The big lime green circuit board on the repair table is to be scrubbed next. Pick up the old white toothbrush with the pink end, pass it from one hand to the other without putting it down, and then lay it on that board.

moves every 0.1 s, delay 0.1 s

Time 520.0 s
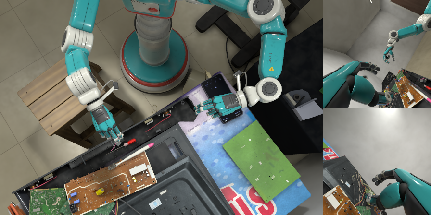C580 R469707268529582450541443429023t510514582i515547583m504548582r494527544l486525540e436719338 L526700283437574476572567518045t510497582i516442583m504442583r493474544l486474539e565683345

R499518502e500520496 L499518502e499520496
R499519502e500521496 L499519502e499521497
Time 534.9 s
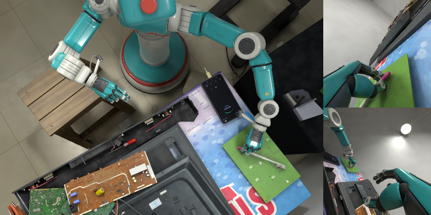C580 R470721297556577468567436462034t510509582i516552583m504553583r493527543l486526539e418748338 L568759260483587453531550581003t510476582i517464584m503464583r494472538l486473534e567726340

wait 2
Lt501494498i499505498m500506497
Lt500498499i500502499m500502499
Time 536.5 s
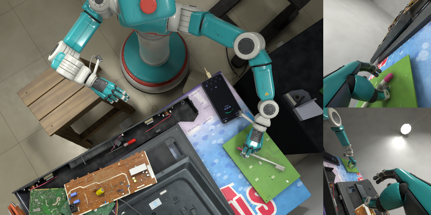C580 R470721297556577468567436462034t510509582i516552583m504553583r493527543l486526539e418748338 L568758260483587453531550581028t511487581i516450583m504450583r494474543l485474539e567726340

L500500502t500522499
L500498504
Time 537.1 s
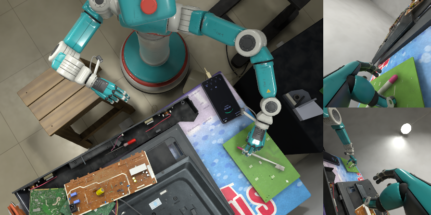C580 R470721297556577468567436462034t510509582i516552583m504553583r493527543l486526539e418748338 L569754262482586452530551581045t510504580i516450583m504450583r494474544l486474540e568723343

L505467521496501502500t500486502
L506464522495500502500t500487502
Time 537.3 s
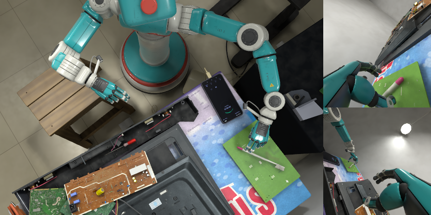C580 R470721297556577468567436462034t510509582i516552583m504553583r493527543l486526539e417748338 L570747266481584450530554579038t510497581i516450583m504450583r494474544l486474540e569720347

L506466521495500502500
L504473517496500501500t500496500
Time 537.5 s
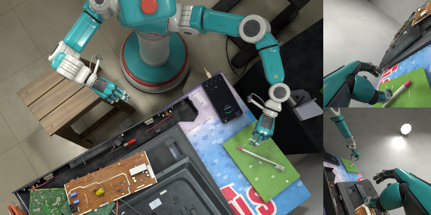C580 R470721297556577468567436462034t510509582i516552583m504553583r493527543l486526539e417748338 L572739270479582447529557577031t510490582i516450583m504450583r494474544l486474540e569718352

L502482512
L501491507499500500500
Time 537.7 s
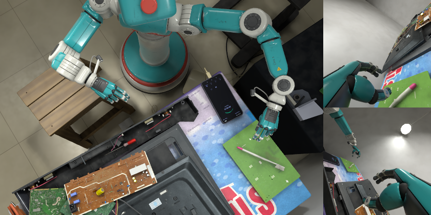C580 R470721297556577468567436462034t510509582i516552583m504553583r493527543l486526539e417748338 L573735272479581445529558576029t510489582i516450583m504450583r494474544l486474540e569716354

hold
hold
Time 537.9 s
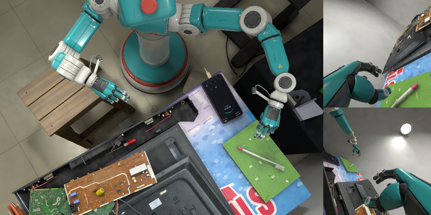C580 R470721297556577468567436462034t510509582i516552583m504553583r493527543l486526539e417748338 L573735273479581445529559576029t510488582i516450583m504450583r494474544l486474540e569716355

L499499502
hold
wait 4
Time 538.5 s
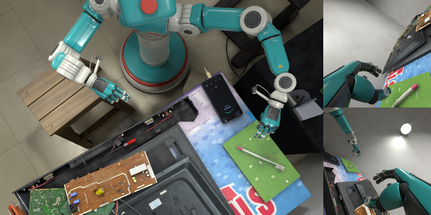C580 R470721297556577468567436462034t510509582i516552583m504553583r493527543l486526539e417748338 L573735273479581445529559576029t510488582i516450583m504450583r494474544l486474540e569716355

hold
hold
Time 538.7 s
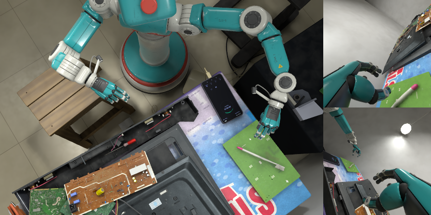C580 R470721297556577468567436462034t510509582i516552583m504553583r493527543l486526539e417748338 L573735273479581445529559576029t510488582i516450583m504450583r494474544l486474540e569716355

hold
hold
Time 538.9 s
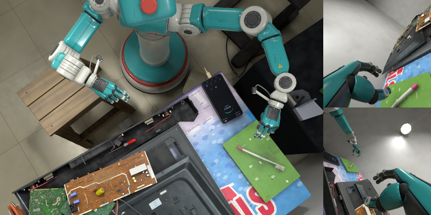C580 R470721297556577468567436462034t510509582i516552583m504553583r493527543l486526539e417748338 L573735273479581445529559576029t510488582i516450583m504450583r494474544l486474540e569716355

hold
hold
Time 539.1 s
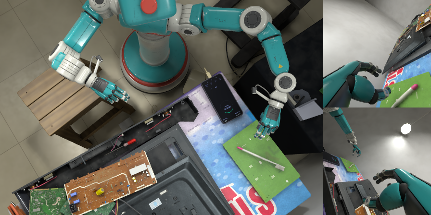C580 R470721297556577468567436462034t510509582i516552583m504553583r493527543l486526539e417748338 L573735273479581445529559576029t510488582i516450583m504450583r494474544l486474540e569716355

hold
hold
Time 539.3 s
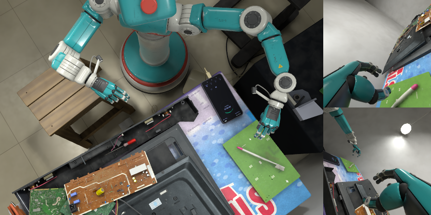C580 R470721297556577468567436462034t510509582i516552583m504553583r493527543l486526539e417748338 L573735273479581445529559576029t510488582i516450583m504450583r494474544l486474540e569716355

done
